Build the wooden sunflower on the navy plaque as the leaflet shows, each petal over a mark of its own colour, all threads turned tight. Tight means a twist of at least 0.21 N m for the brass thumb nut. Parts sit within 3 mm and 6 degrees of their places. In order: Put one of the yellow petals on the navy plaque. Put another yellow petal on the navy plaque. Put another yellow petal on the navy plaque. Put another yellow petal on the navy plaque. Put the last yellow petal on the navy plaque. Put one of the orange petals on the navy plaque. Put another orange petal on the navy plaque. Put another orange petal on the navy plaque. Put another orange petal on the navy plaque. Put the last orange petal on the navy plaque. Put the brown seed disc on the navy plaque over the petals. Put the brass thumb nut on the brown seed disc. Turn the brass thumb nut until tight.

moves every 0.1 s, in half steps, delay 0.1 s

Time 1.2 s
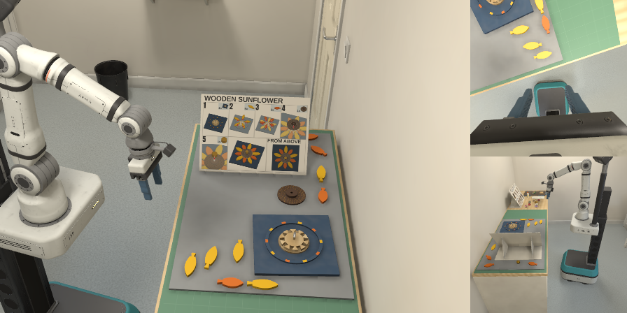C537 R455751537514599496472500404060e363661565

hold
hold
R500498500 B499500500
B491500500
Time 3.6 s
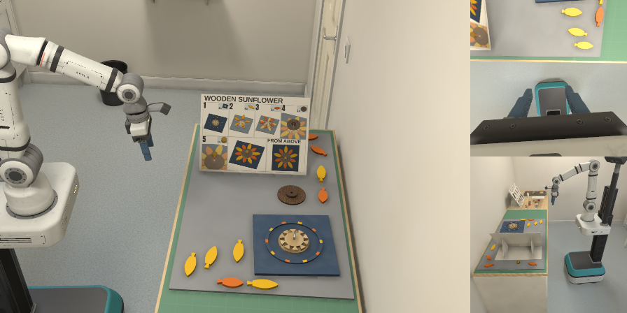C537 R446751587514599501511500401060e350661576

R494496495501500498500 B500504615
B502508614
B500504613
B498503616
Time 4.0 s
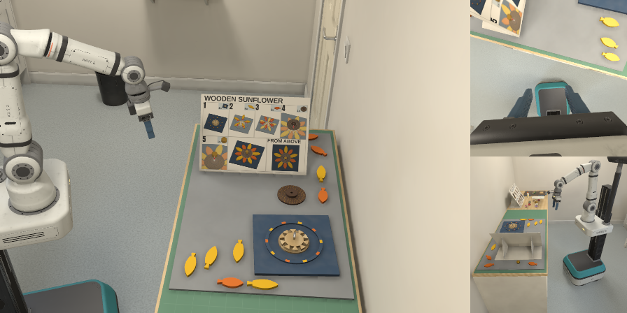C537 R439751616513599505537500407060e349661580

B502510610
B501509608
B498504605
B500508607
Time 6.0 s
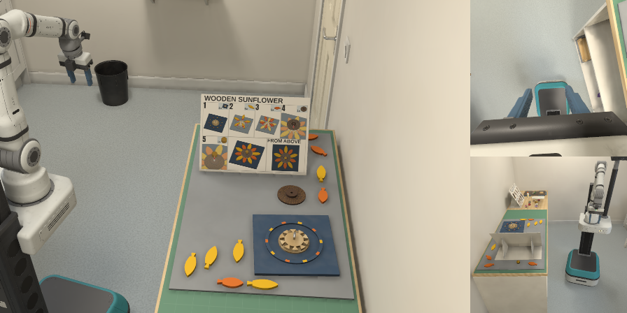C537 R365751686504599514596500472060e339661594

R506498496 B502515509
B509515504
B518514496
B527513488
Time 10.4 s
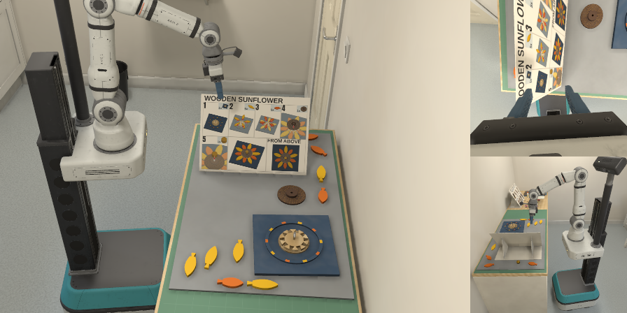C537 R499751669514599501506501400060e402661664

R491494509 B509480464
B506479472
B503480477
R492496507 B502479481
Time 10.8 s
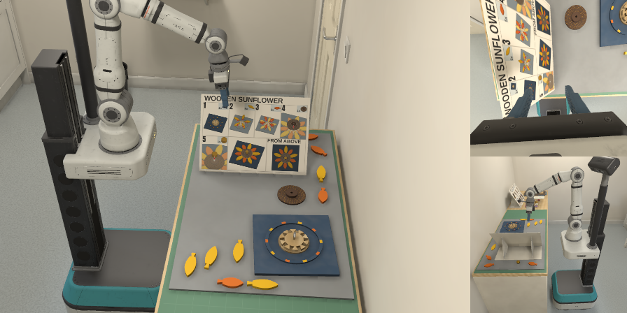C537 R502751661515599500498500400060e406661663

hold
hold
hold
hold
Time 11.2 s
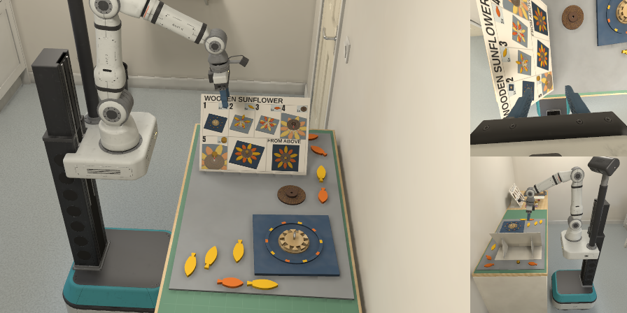C537 R502750660515599500497500400060e406661663

hold
R502500501
hold
hold
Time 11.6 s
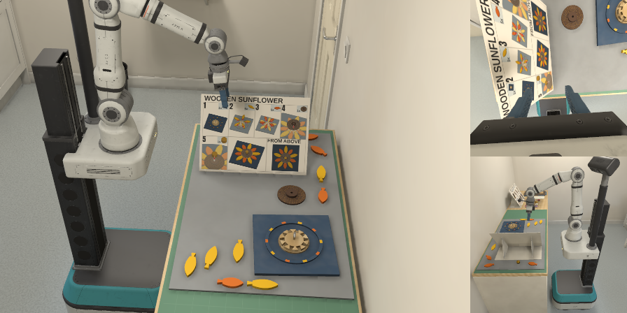C537 R502750659515599500496500400060e406661663

hold
hold
hold
B502500500
B510500500
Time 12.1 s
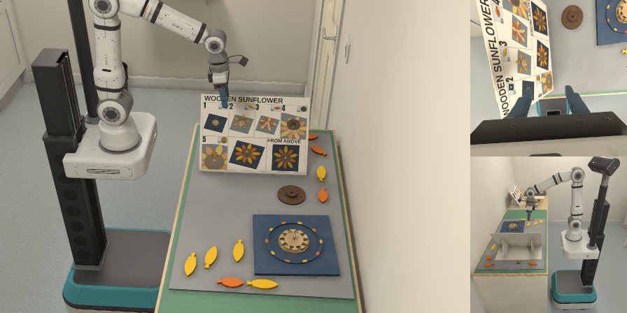C537 R502750659515599500496500400060e407661663

B518500500
B520500502
B514501506
hold
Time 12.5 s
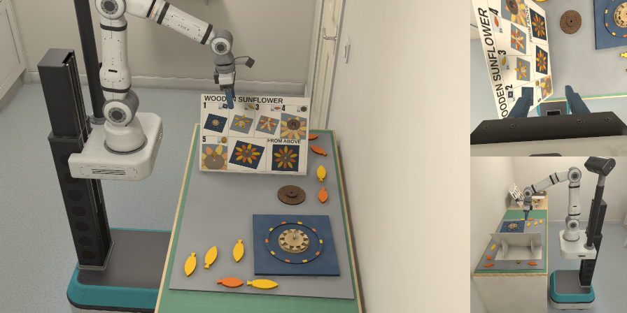C537 R509751658515599500495500400060e414661662

hold
hold
hold
hold
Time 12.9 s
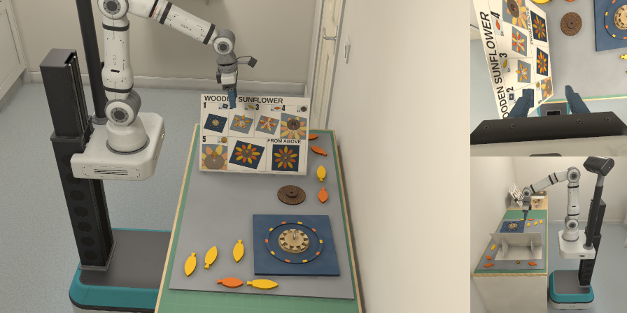C537 R510750658515599500496500400060e414661662

hold
R495500479502508501490 B500500500
R489500454502518501500
R480500423504528502500
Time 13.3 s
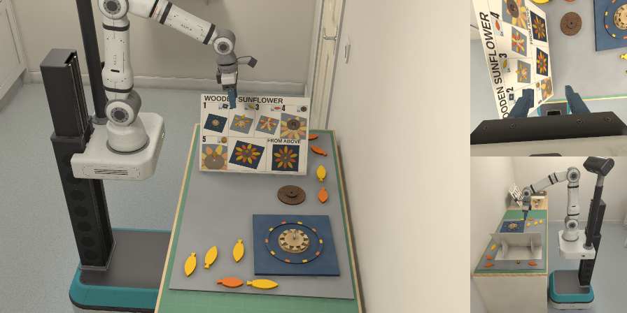C537 R509751657515599500494501400060e414661662

R472500404505536503500
R469500391506542505500
R471500387504544504500
R471504387503542504500
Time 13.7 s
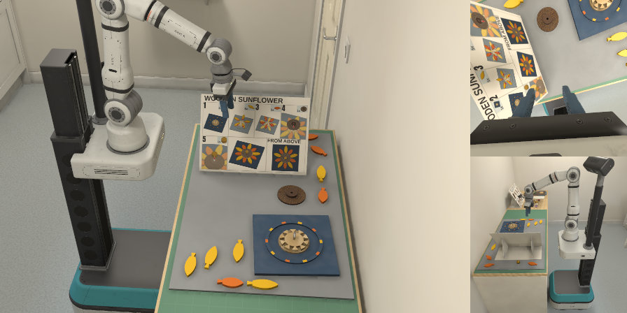C537 R504750635512599500465505406050e414661661

R470510389503542504500
R469524391504542504500
R470538394504542504500
R473550397502540505500
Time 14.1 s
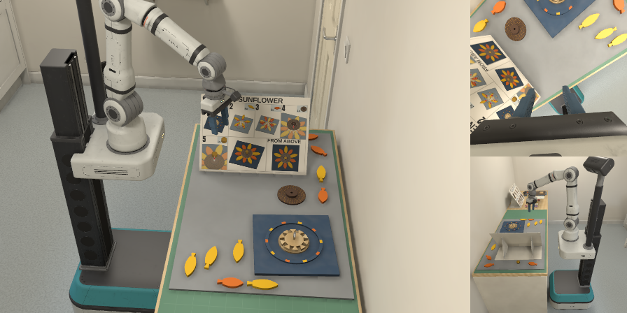C537 R498753615510599501442506419050e418661657

R474560403500538504500
R476570408501534503500
R477576415501532503500
R477580420500532504500
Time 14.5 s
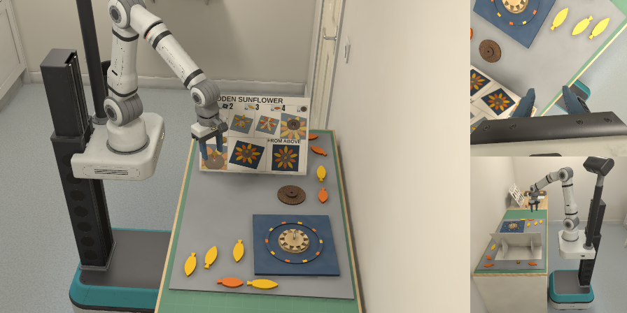C537 R493765594507600501422506438050e426663647

R480586423500530504500
R481590426501528503500
R480590428499528502500
R480590428499528502500
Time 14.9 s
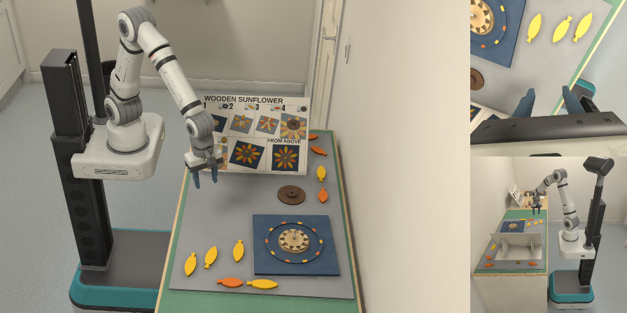C537 R489783577505600501410505457050e436669632

R480588428499528502500
R480586423501530503500
R479582421501532503500
R477576415498534504500
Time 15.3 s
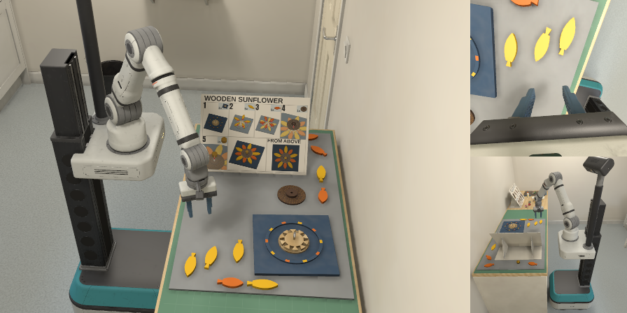C537 R484803560503600501402503480050e444682611

R477568411498534504500
R476560412499534502500
R477552420499530502500
R485536444499522502500
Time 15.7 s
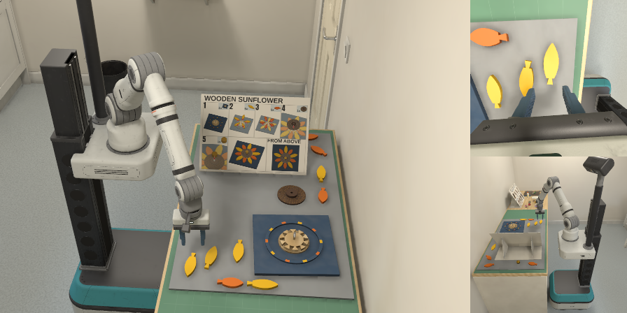C537 R479817541501600500400501505050e445695596

R493522470499512502500
hold
R500502496
hold
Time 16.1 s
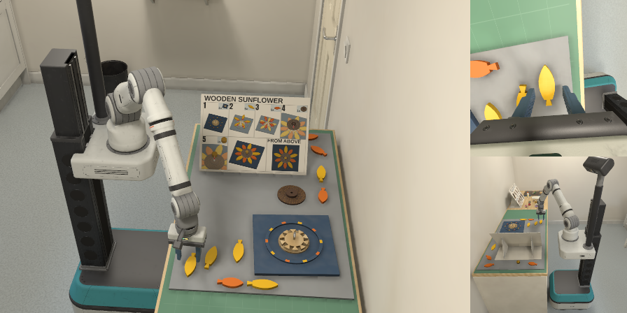C537 R478821535500600500401500512050e445698593

hold
R504520502
R504540500
R504544500
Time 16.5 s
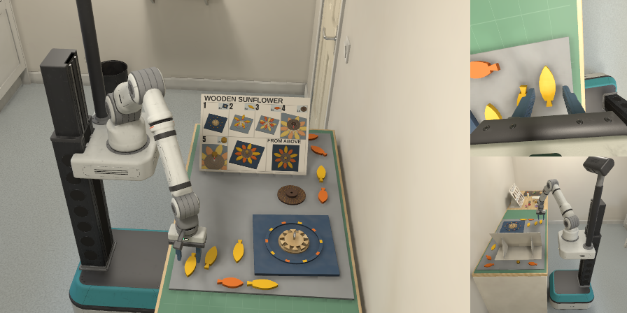C537 R478823535500600500401500512050e446699593

R500532500
R499516502
hold
hold
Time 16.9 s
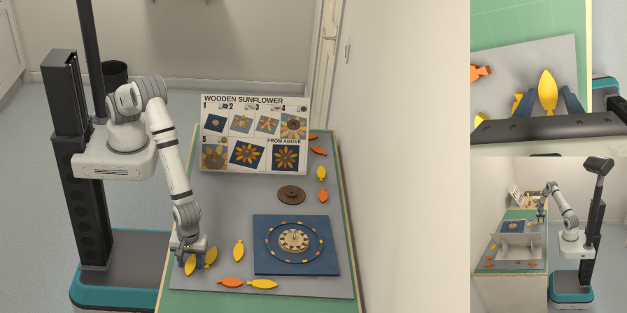C537 R478830535500600500401500512050e448703590

R500500500500500500476
hold
hold
hold
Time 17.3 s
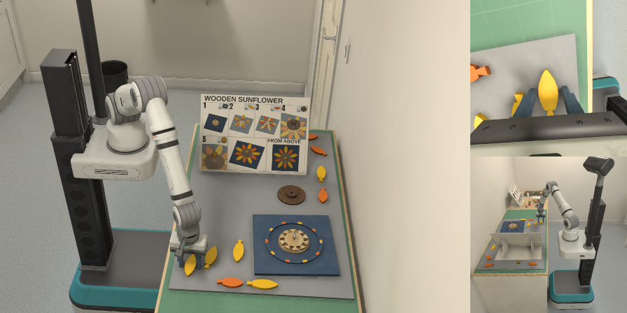C537 R478830535500600500401500512043e448703590

hold
hold
hold
R500500500500500500492
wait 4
R500484500
R504466500
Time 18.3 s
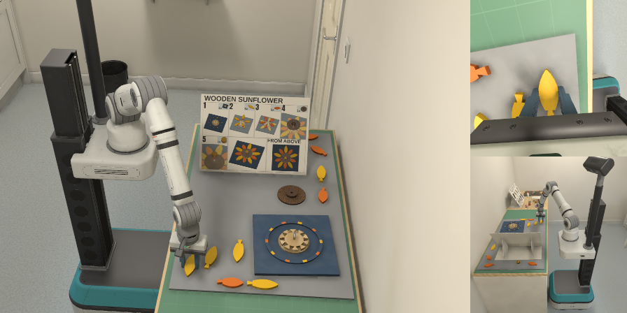C537 R478830535500600500401500512034e448704590

R522448504500508500500
R547444510500516500500
R578460514500526500500
R602478519500534500500
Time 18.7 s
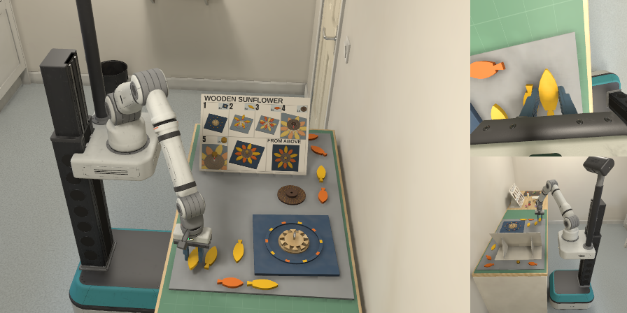C537 R485820536500600500402500520034e450699596

R615494521500540500500
R616498522500540500500
R614500523501540498500
R615500521501540498500
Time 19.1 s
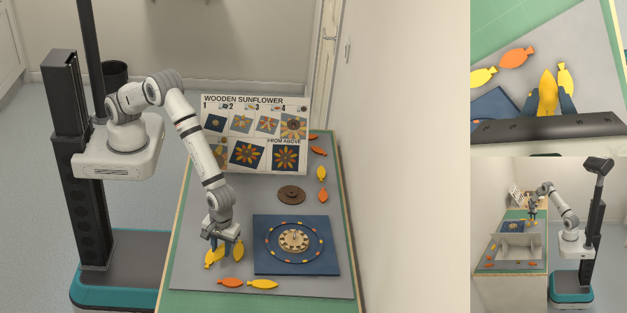C537 R509818541499600500412499547034e463705599

R615500521500540500500
R615502521500538500500
R606504521499536497500
R594508517499532497500
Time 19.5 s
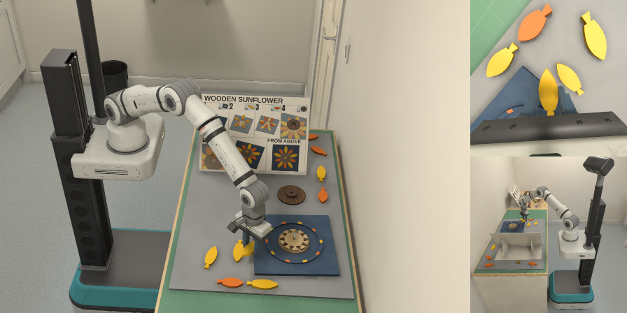C537 R533818546499600500429499570034e475717602

R565508512498524499500
R537510507500514500500
R514508503
hold
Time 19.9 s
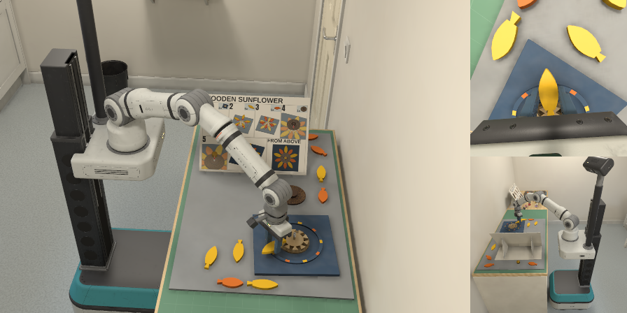C537 R545820548499600499440500580034e480723603

R500502500
hold
hold
hold
R503506504
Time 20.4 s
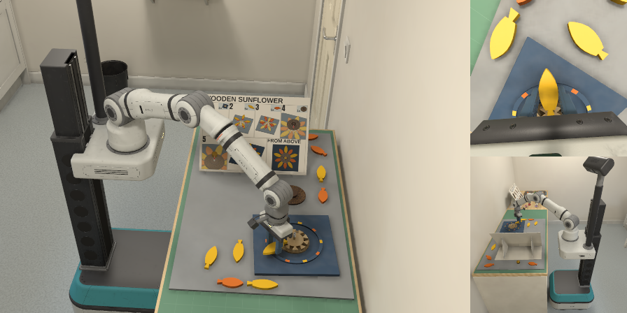C537 R545821548500600500440500580034e480724602

R504512504498500499500
R503514504
R499514502
R500516500
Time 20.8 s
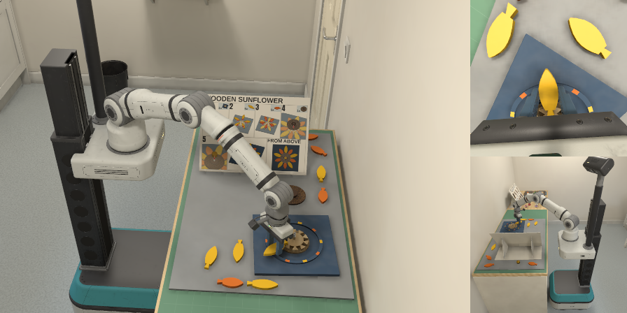C537 R546823549500600499440501580034e481725603

R500516500
R500510500
hold
hold
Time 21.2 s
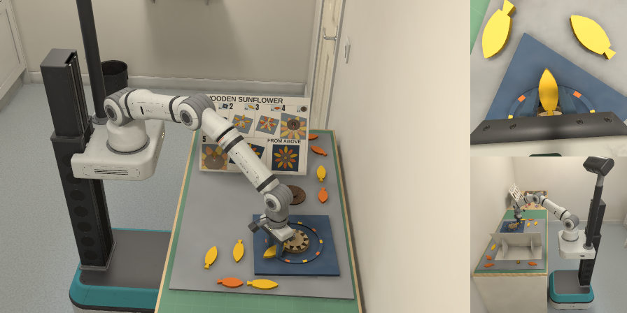C537 R546825549500600499440501580034e481726602

R500502500500500500510
R500502500500500500509
hold
hold
hold
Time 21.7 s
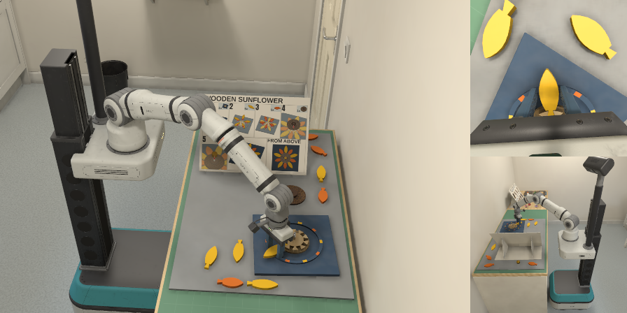C537 R546825549500600499440501580042e481727602

hold
R497492501
R497478501
R489466499500496500500
R470466498500488500500
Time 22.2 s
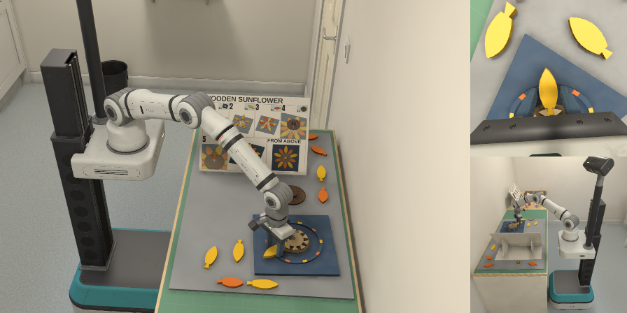C537 R545822549500600499439501579043e480724603

R440472495500478500507
R409484495500466500500
R392494493500458500500
R387498493502456501500
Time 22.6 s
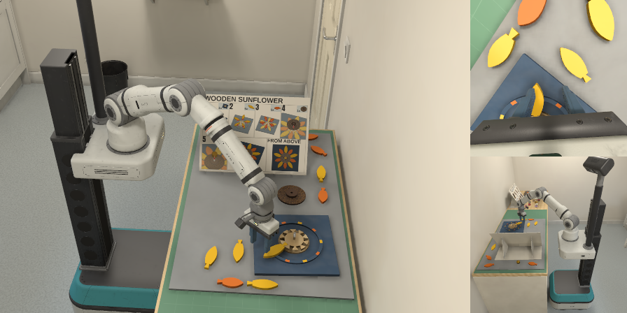C537 R528818548501600499423501564050e471710602

R387498493502458501500
R385498493502458501500
R392502493499460502500
R405508493499464502500
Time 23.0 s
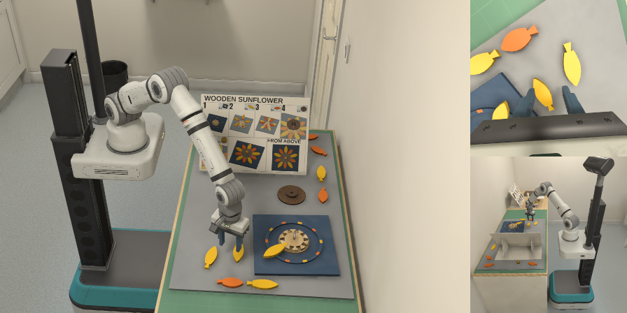C537 R504818546501600500407501537050e459700601

R433514496501472503500
R462514497502484501500
R485510499
R496504500
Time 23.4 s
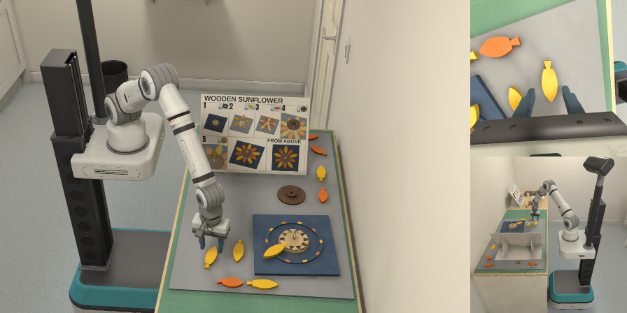C537 R495821545500600500403500524050e455698599

hold
hold
R500512500
R499522502
R499526502
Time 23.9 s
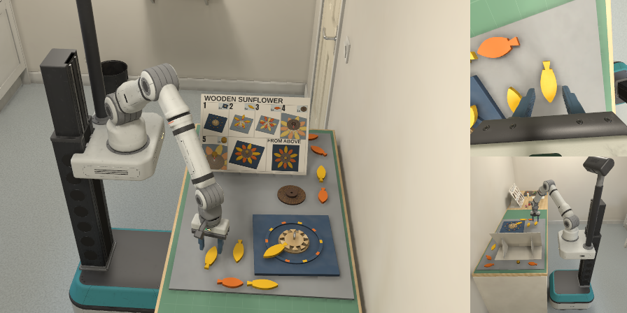C537 R495822545500600500403500524050e455699599

R500526500497498501500
R500528500
R500528500500500500500
R500516500
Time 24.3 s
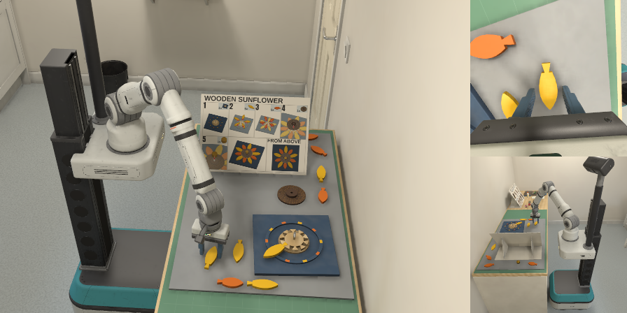C537 R495829546500600500403500523050e457703596

hold
hold
R500500500500500500476
hold
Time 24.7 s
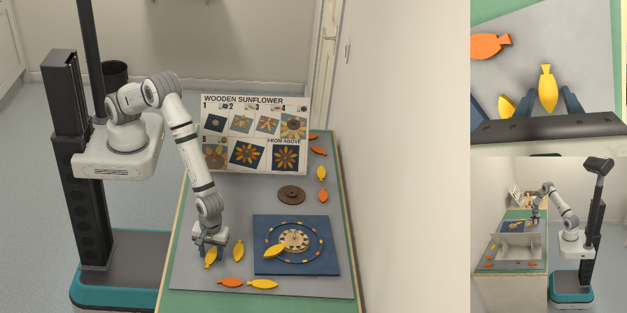C537 R495830546500600500403500524050e457703596

hold
hold
hold
hold
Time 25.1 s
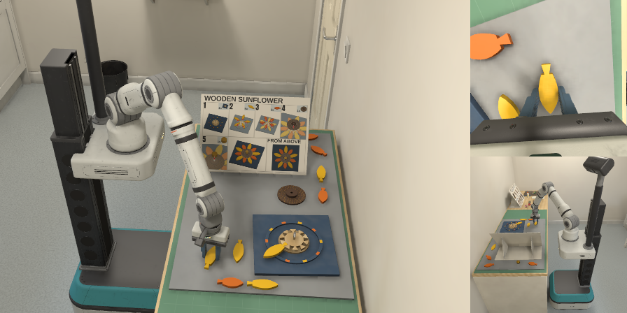C537 R495830545500600500403500524034e457703596

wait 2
R500486500
R502470501500498500500
R512454508500492500500
R528448516500482500500
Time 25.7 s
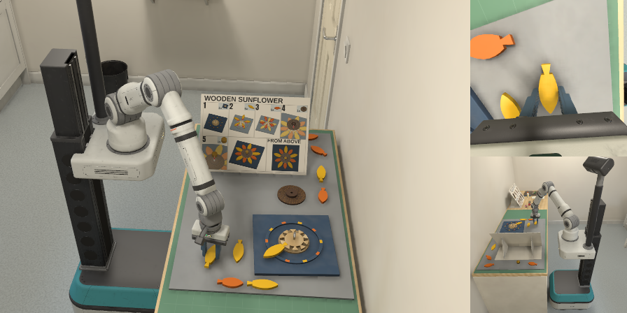C537 R495826546500600500403500523034e456700598

R553458528500464500500
R575472542500450500500
R588486548500442500500
R592494550500440500500
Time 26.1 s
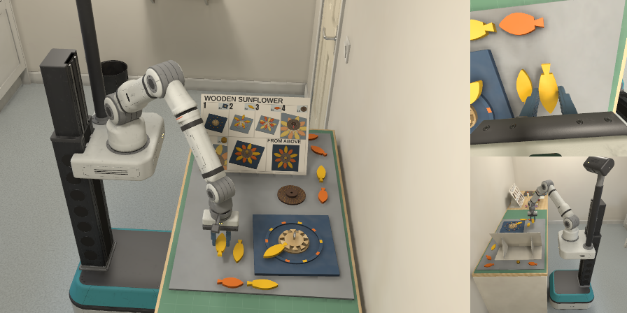C537 R507818553500600499400500494034e462698605

R592500550500438500500
R592502550500438500500
R593500550501438498500
R591502551501440498500
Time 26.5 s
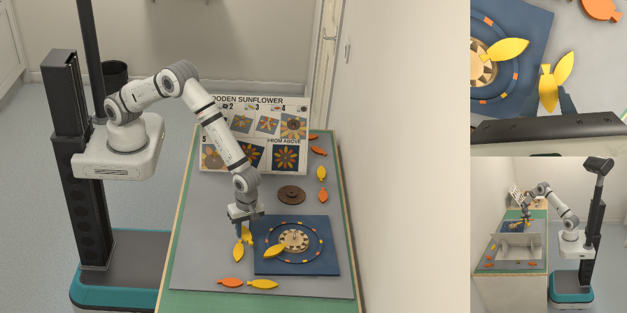C537 R527818563499600499413499451034e472703611

R584506546498444499500
R572510540498452499500
R551510527501466498500
R528510516501480498500
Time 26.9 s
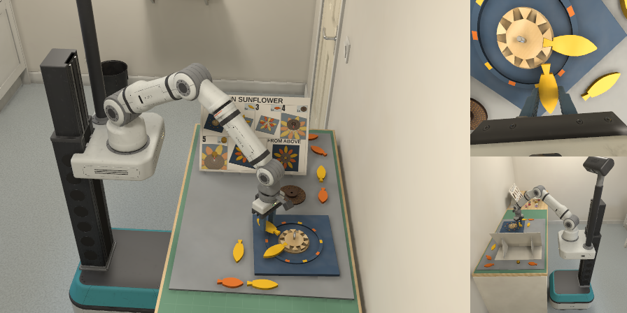C537 R543819573500600499438499422034e480708615

R511508505
R504506502500498500500
hold
hold
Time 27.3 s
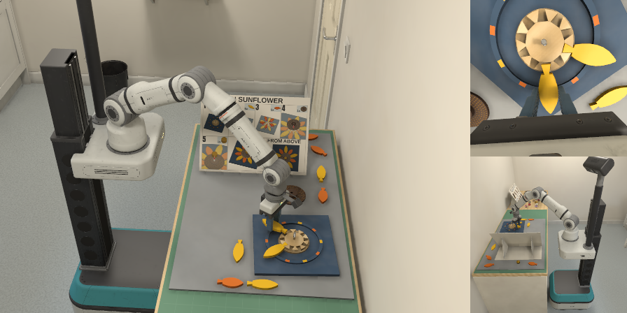C537 R546821574500600499443500418034e481710616

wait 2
R498504499
R498510499
R498514499
R498514499
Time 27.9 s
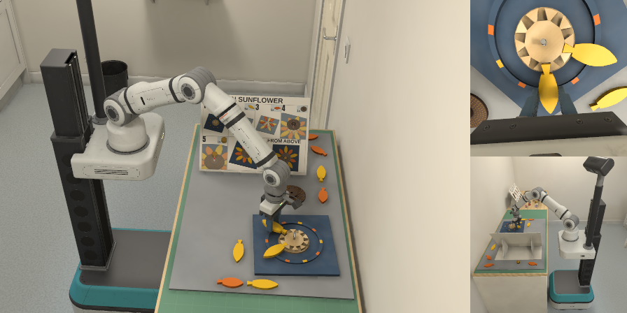C537 R546822574500600499443500418034e481711615

R499514502
R499514502
R500510500
hold
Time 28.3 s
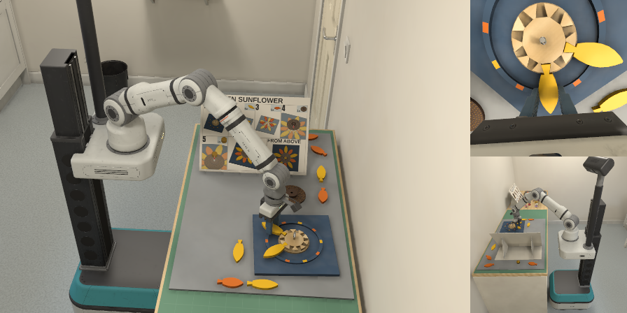C537 R545825574500600499443500418034e482712615

hold
R500502500499500502510
R500502500499500502509
hold
